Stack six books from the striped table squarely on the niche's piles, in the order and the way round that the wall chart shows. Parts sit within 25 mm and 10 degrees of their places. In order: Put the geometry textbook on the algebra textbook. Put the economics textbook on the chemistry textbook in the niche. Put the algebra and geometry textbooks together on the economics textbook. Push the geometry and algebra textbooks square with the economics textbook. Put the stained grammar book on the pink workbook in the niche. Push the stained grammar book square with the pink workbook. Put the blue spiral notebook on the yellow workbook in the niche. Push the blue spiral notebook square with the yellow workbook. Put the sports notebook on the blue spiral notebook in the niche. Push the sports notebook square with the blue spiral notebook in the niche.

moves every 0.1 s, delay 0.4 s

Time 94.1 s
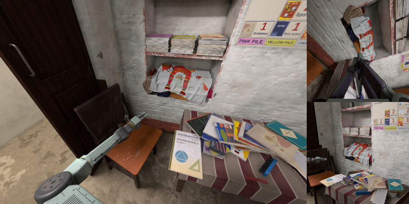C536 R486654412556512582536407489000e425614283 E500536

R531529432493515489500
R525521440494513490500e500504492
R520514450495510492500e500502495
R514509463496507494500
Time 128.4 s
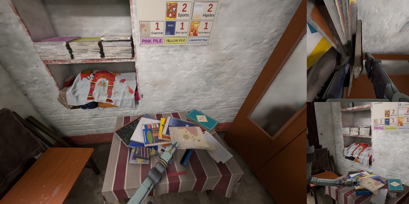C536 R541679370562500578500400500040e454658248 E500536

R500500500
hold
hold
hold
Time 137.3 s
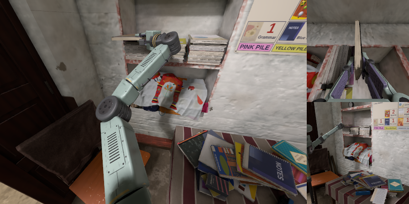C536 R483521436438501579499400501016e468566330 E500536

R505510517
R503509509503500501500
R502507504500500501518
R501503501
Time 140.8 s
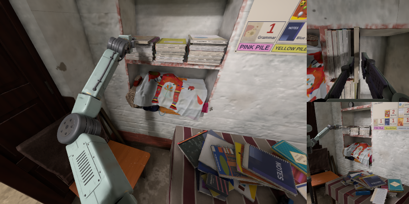C536 R468527449512506599501400506015e442574315 E500536

R502500510
R504501516
R505500522
R506500527
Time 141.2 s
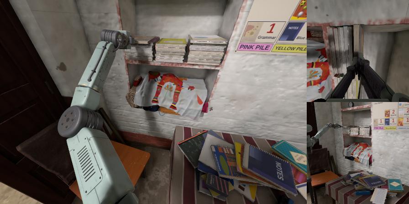C536 R469526450520517597503401517000e445567316 E500536

R506501528
R505502524
R504501518
R502500510
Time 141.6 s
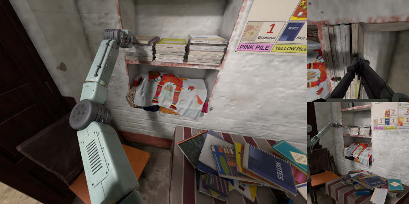C536 R470526457520517596503401517000e451564321 E500536

R501500504
hold
hold
R496500485e472507489
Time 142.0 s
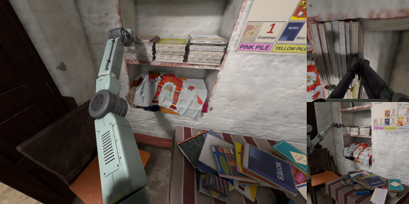C536 R472526466520517596503401517000e465559327 E500536

R492499469
R489499458
R490498452
R492499459
R495499477
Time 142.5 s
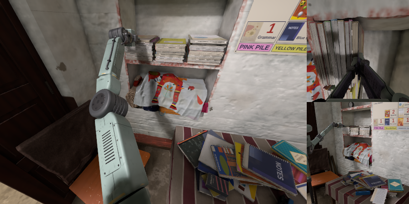C536 R472526464520517597503401517000e462559325 E500536

R499500494499501500500
hold
hold
R500499499
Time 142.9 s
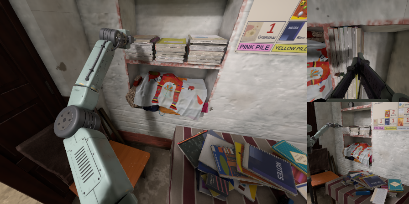C536 R468526446519517597503401516000e442566313 E500536

hold
R500499500
hold
R500499499
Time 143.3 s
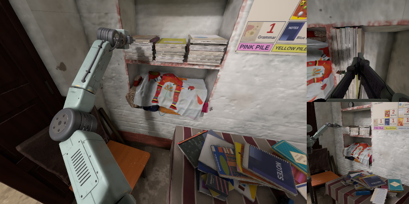C536 R468526445520518596503402517000e441566313 E500536

hold
hold
hold
B498497499
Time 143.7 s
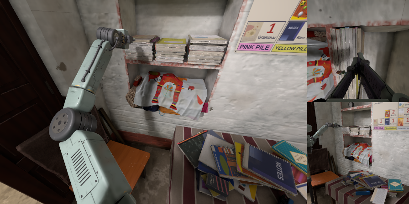C536 R468525445520518596503402517000e441566313 E500536

B496493497
B493487494
B489481492
B486476490
B483471488
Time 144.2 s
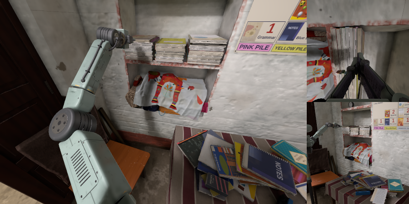C536 R467525444520518596503402517000e441566312 E500536

B481468486
B479464484
B478462483
B476459483
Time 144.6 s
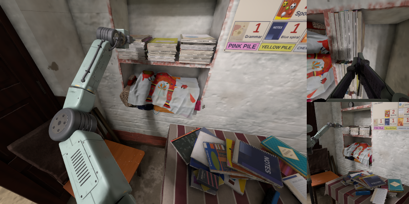C536 R468525444520518596503402517000e439566313 E500536

B475458482
B475457481
B476458482
B475458482
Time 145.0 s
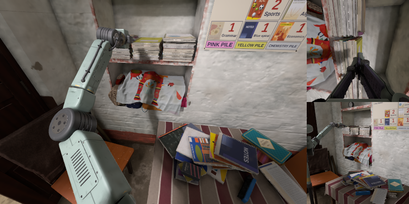C536 R468525444520518596503402517000e438566313 E500536

B476461483
B479464484
B481467486
B483470487
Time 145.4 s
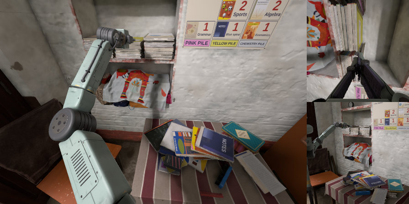C536 R467525444520518596503402517000e438566313 E500536

B485475489
B488480491
B491485494
B495490496
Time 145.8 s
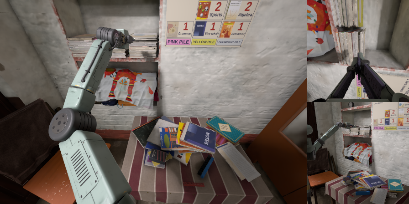C536 R467526444520518596503402517000e439566313 E500536

hold
hold
hold
hold
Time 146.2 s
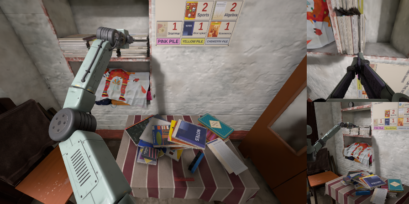C536 R467525444520518596504402517000e440566313 E500536

hold
hold
hold
hold
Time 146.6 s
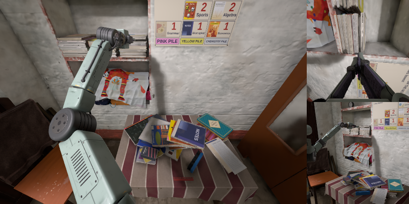C536 R467525444520518596503402517000e441566312 E500536

R503505502499500500500
R509516508497500499500
R519533516493501498500
R530552523490502497500
R542570528486502496500
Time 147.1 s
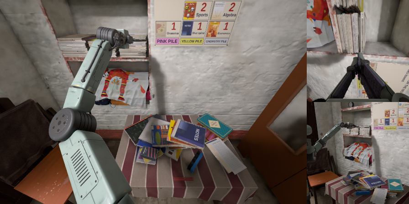C536 R468525444520518596503402517000e441566313 E500536

R555587529483502497500
R566598524481502498500
R578612517478503499500
R585620507477503501500e555536525
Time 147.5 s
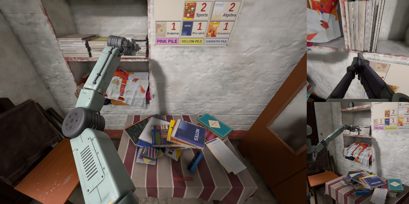C536 R477542452522528593500404529000e446570317 E500536

R586618496478502504500
R586616485479501506500
R578605478482500508500
R569594473485499509500
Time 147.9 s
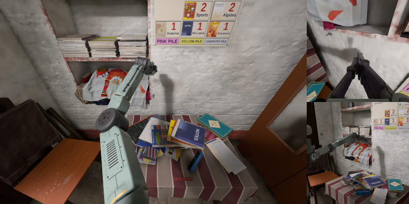C536 R507586461527553580500417555000e463581329 E500536

R559580472488499509500
R548567472491499508500
R538553474493499508500
R528541478495499507500
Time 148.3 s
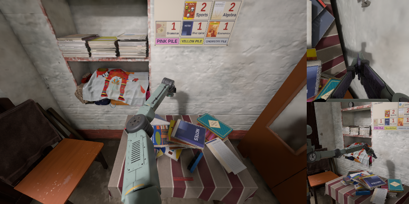C536 R542634455522576561507436577000e487595336 E500536

R519527484497500504500
R508514492498500502500
hold
hold
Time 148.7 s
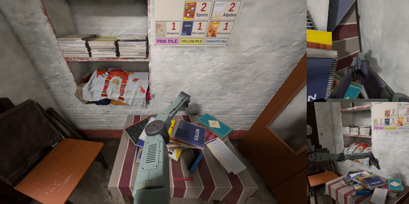C536 R561661444511585551513448584000e506604335 E500536

hold
R500500500
hold
hold
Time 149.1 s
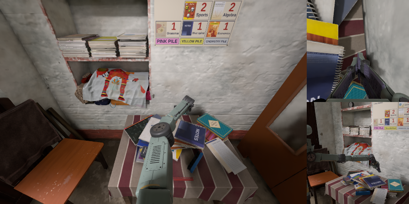C536 R565666441508587549514450586000e512606334 E500536

R500497501
R500496501
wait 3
R500511500
R500524500
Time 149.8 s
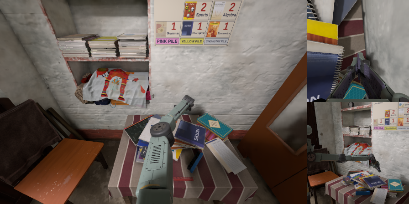C536 R565665441508587549514450586000e512605334 E500536

R500529499501501500500
R499525498
R495515494
R491507487
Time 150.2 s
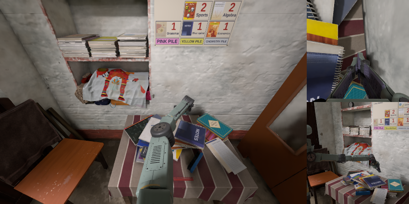C536 R565668441508587549514450586000e512606334 E500536

R484502481
R479500477e454514495
R477500474
R478501473
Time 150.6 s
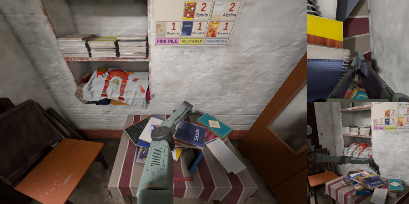C536 R564677439509586550515449585000e512611333 E500536

R481501473
R483501473
R484502473
R486499475
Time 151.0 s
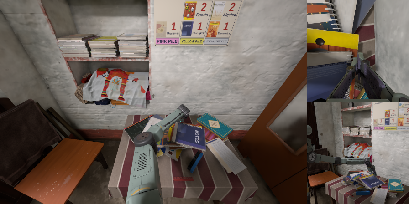C536 R555677429509586550515449585000e493617330 E500536

R491484485e483496497
R496469493500500500536
R497470488504504498500
R496484476509508496500
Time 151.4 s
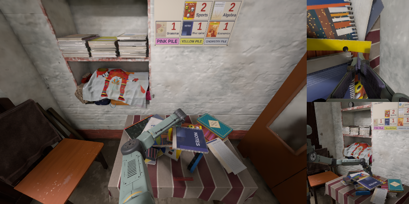C536 R548677418509586551515449585000e479623324 E500536

R494494467512510494500
R494498463513512493500
R494500461514512492500
R494500461514512492500e466525448
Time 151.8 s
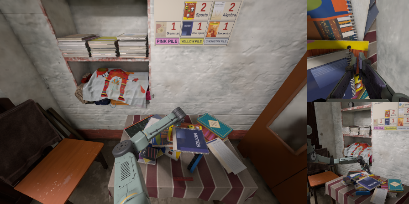C536 R546667411513583554517445582008e471622322 E500536

R495500461513512493500
R494500460514512493500
R494499460514512493500
R494499461513512493500
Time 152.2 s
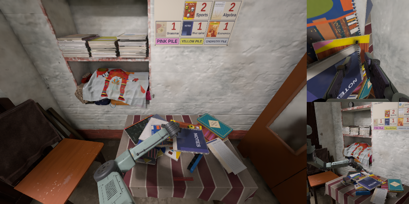C536 R543665395530569566522428566036e455634304 E500536

R494500460514513493500
R493501460514512493500
R490503460514511492500
R486508462513510491500
